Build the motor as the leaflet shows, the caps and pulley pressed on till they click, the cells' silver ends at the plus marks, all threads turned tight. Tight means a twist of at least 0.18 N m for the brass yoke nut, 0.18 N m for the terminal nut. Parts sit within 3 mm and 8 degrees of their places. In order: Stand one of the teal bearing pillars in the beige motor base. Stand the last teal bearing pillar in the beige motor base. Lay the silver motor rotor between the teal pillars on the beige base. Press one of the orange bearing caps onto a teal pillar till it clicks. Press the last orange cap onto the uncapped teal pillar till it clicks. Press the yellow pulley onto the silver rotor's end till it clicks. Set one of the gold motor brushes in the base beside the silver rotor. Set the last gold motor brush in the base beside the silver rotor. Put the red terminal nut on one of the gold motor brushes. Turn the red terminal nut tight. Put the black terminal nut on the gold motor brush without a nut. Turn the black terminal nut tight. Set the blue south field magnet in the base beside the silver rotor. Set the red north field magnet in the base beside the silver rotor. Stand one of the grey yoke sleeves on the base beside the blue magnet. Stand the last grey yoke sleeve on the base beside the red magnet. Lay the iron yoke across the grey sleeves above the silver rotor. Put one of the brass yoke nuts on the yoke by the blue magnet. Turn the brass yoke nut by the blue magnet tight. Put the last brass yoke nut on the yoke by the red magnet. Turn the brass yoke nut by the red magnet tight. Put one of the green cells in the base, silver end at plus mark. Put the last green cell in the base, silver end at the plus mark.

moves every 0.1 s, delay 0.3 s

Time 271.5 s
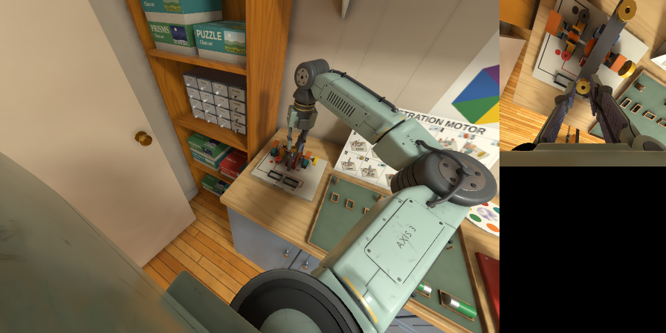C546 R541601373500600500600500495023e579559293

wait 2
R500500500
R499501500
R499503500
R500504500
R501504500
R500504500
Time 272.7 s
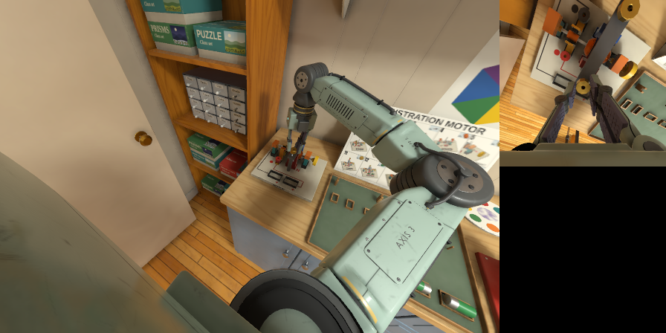C546 R541603373500600500600500495023e579560293

R500504500
hold
R500500500
hold
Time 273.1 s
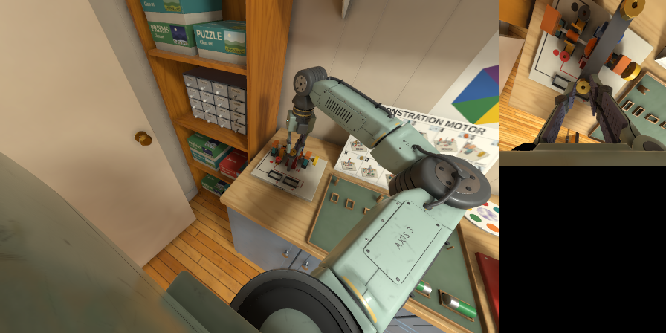C546 R541605373500600500600500495023e579561293

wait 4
R500500500500513500500
R500500500500529500500
R500500500500542500500e500494498
R500500500500550500500
R500500500500554500500e499490497
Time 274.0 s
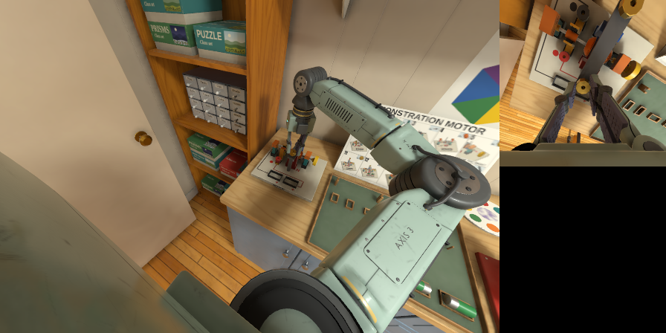C546 R541605373500600500597500474023e579561293

R500500500500555500500
R500500500500555500500e499491497
R499500500500554500500
R499500500500556500500e498489498
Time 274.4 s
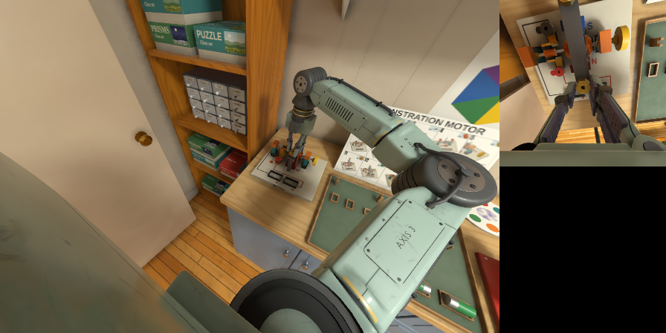C546 R541605373500600500558500419023e579557292

R499500500500554500500
R499500500500556500500e497488498
R499499500500553500500
R499499500500541500500
